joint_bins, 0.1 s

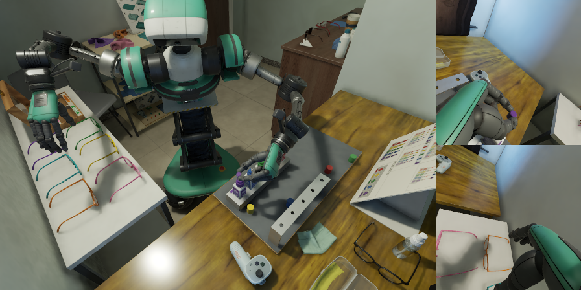R joints 56 119 -20 119 110 -63 18, 444 -398 277, 0 0 -100, 100 0 0, 96, tips 15 -12 123, 21 106 124, 4 106 125, -13 107 122, -28 104 102. L joints 76 50 -53 89 107 -47 38, 641 101 170, -16 -87 -46, -99 12 11, 3, tips 16 -35 124, 16 -60 126, 7 -45 63, -10 -42 56, -22 -41 51. Torso joints 133. Base. Camera 1035 -27 706, -70 11 -70, 21 98 -5

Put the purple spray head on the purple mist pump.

128 128 128 128 128 128 128 255 128 128 128 128 128 128 128 128 128 128 128 128 128 128 128 123 127 131 127 133 129 122 0 128 128 128 128 128 128 128 128 128 128 128 128 128 128 128 128 128 128 128
